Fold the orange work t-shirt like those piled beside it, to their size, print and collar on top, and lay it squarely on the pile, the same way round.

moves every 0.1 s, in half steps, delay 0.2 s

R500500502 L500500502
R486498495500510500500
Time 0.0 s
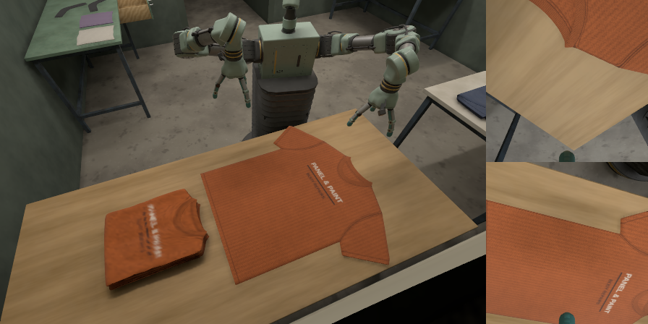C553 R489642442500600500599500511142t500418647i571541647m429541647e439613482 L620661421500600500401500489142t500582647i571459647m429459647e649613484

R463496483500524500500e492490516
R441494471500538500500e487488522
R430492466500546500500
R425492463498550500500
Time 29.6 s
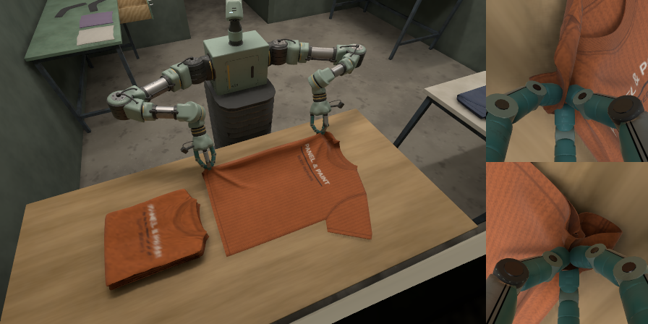C553 R458705400518587454468550581002t500495647i508507646m491508646e378647432 L590705452518587454532450419003t500506647i509493646m491493646e630652528

B465500500
B470500500
B485500500
hold
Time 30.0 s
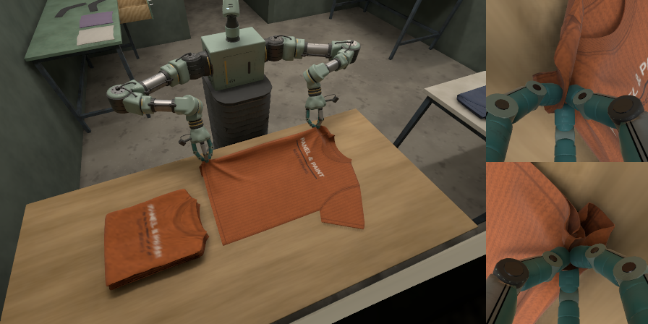C553 R453704412518587453468550581002t500495647i508507646m491508646e374647442 L585704464518587453531450419003t500506647i509493646m491493646e626652538

hold
hold
hold
hold
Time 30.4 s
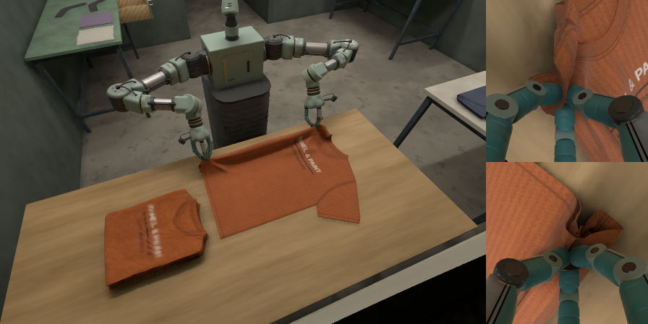C553 R453705412518587454468549581002t500495647i508507646m491508646e373647445 L585705464518587454532450419003t500506647i509493646m491493646e624652541

hold
hold
R500502500
hold
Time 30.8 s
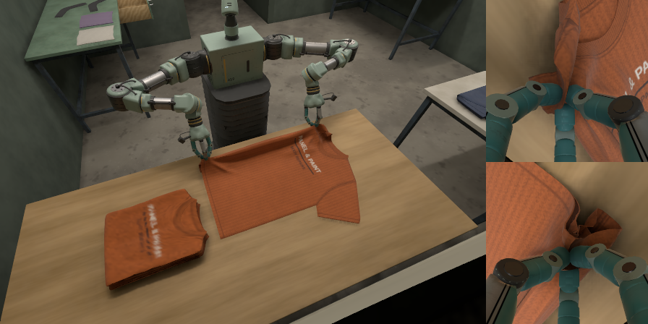C553 R453705413518587454468550581002t500495647i508507646m491508646e372647445 L585705465518587454532450419003t500506647i509493646m491493646e624652541

hold
R500500500 L500500500
R501500498 L501500496 B498500500
R504500491 L504500491 B495500500
R505500486 L505500486 B492500500
R508500482 L508500482 B490500500
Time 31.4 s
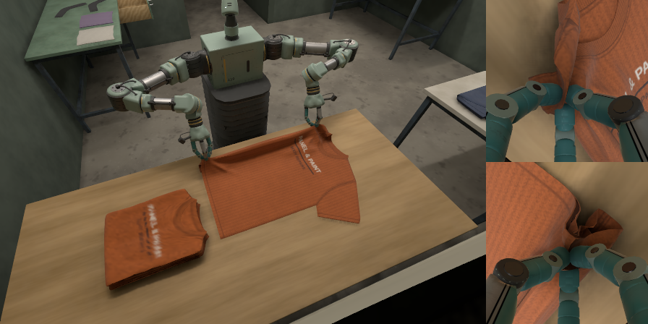C553 R453705413518587454468550581002t500495647i508507646m491508646e373647445 L585705465518587454532450419003t500506647i509493646m491493646e624652541

R508500475 L510502475 B488500500
R511500470 L513502470 B486500500
R512500466 L513500468 B485500500
R514500466 L514500466 B485500500
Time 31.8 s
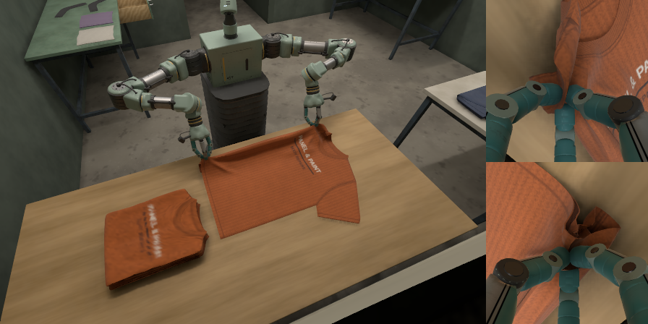C553 R453705414518587454468550581002t500495647i508507646m491508646e372647448 L584705466518587454532450419003t500506647i509493646m491493646e623652543

R514502464 L515500463 B485500500
R515502463 L515500461 B485500500
R514500464 L514500464 B486500500
R513498468 L513500468 B487500500
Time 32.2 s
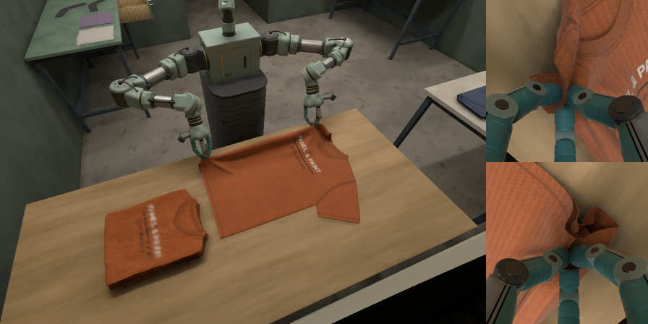C553 R452705414518587454468549581002t500495647i508507646m491508646e373647451 L584705466518587454532450419003t500506647i509493646m491493646e620653546

R511500470 L511500470 B488500500
R510502475 L510500475 B490500501
R507502480 L510500481 B493500501
L507500486 B495500500
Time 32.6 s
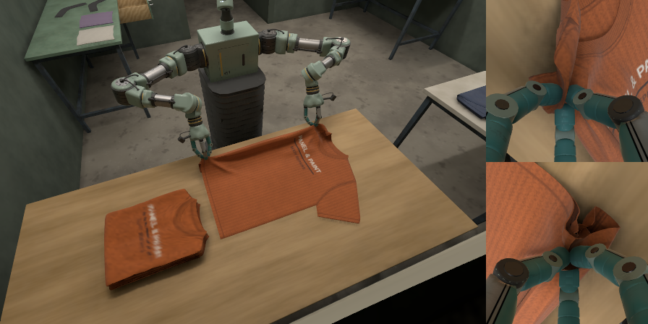C553 R452705414518587454468550581002t500495647i508507646m491508646e373647455 L584705466518587454532450419003t500506647i509493646m491493646e617653548

R502500491
hold
R500500500
hold
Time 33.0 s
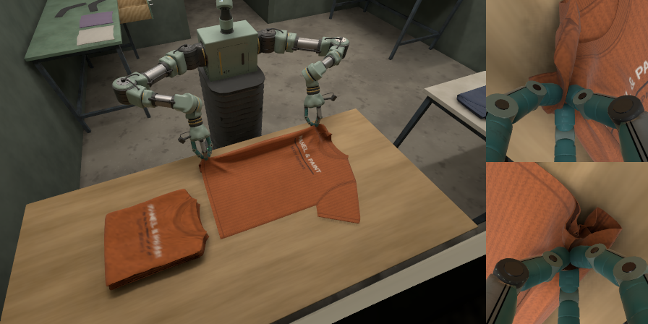C553 R453705413518587454468550581002t500495647i508507646m491508646e374647456 L585705466518587454532450419003t500506647i509493646m491493646e616653549

hold
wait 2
R498506507 L498506507
R497510511 L497510511
R494516516 L494516518
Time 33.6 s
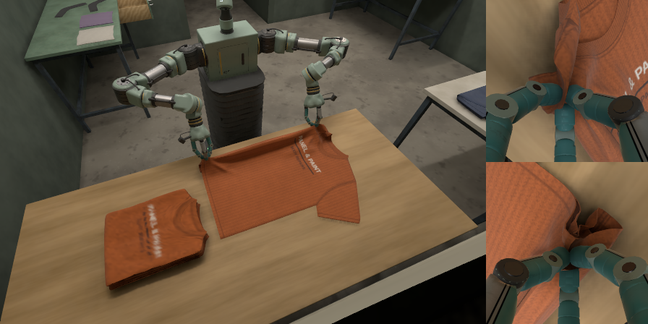C553 R453705413518587454468550581002t500495647i508507646m491508646e374647456 L585705465518587454532450419003t500506647i509493646m491493646e616653549

R491520521 L491520521
R490522525 L490524525
R488524528 L490524527
R489524530 L489526530
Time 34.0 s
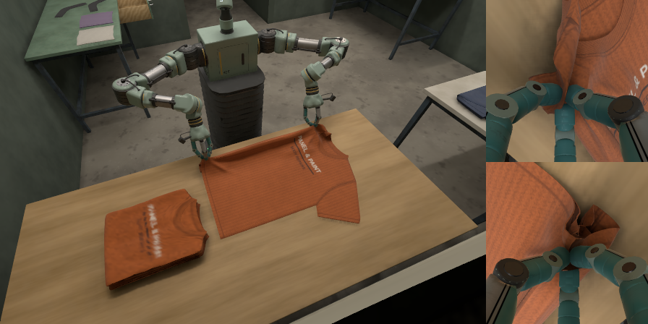C553 R452707415518587454468550581002t500495647i508507646m491508646e373648456 L584707467518587454532450419003t500506647i509493646m491493646e616654550

R487526530 L489526532
R487526532 L487526532
R485524533 L487524532
R486522534 L488522534
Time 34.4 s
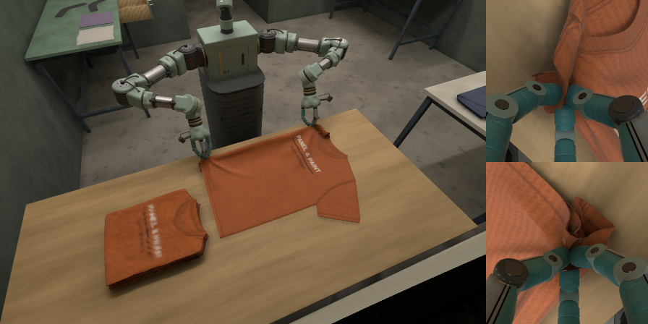C553 R451711419518587454468550581002t500495647i508507646m491508646e371650457 L582711471518587454532450419003t500506647i509493646m491493646e616656552

R485522533 L488522534
R487520532 L488520534
R489518530 L487518530
R488516528 L488516528
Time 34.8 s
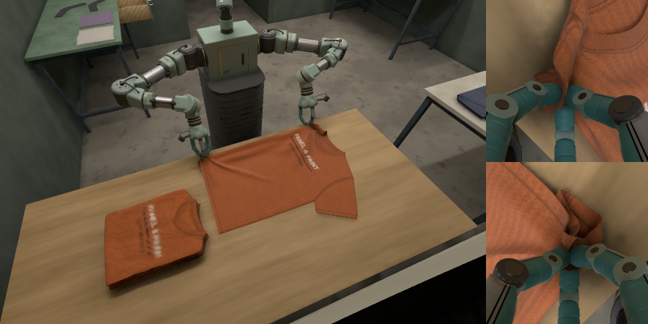C553 R449714424518587454468550581002t500495647i508507646m491508646e369652459 L580714476518587454532450419003t500506647i509493646m491493646e617658555

R489512523 L491514523
R492508518 L494508516
hold
R499504504
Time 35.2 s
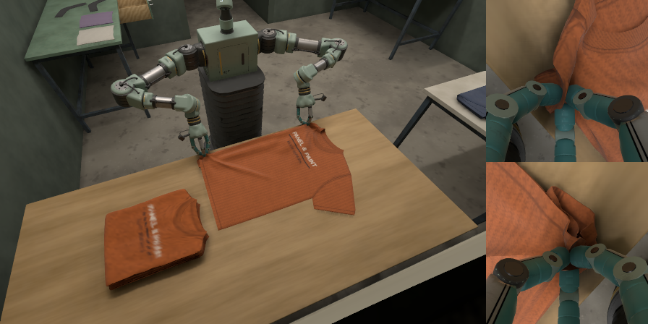C553 R447717428518587454468550581002t500495647i508507646m491508646e367653461 L579717480518587454532450419003t500506647i509493646m491493646e617659557

hold
hold
hold
R499500502
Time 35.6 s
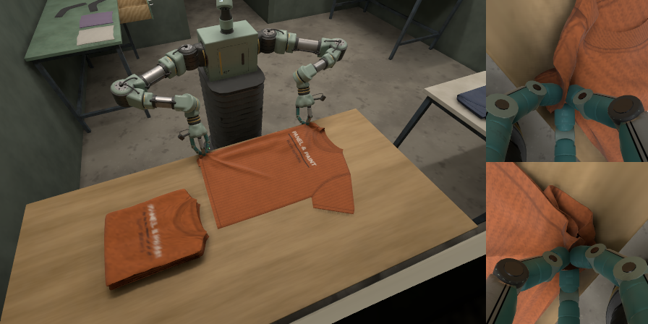C553 R447717429518587454468550581002t500495647i508507646m491508646e367654461 L578717481518587454532450419003t500506647i509493646m491493646e617659558

hold
hold
R496500501
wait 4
Rt500526481i471481474m530480474 Lt500475482i471519474m527518476
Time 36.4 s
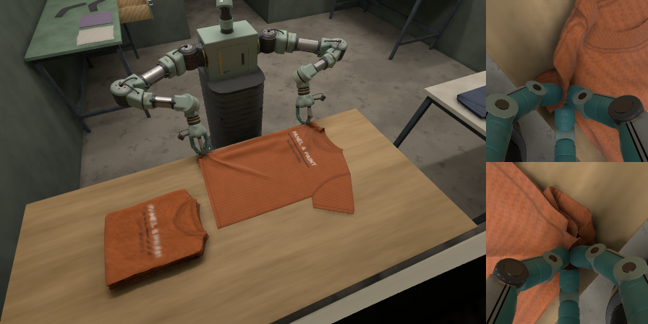C553 R446717429518587454468550581002t500495647i508506646m491508646e367654461 L578717481518587454532450419003t500506647i509493646m491493646e617659558

Rt500506492i488491489m513490489 Lt500494493i488509489m511509490
Rt500482499i511504499m490503499 Lt500517499i510497499m490496499
Rt500480499i519510500m482509500 Lt500524500i518491501m481491501
Rt500474501i522513502m480512502 Lt500526501i520489502m479488503
Rt500484501i514509502m486508502 Lt500515501i514492502m485492503
Rt500493501i505503501m495503501 Lt500505500i505497500m495497501
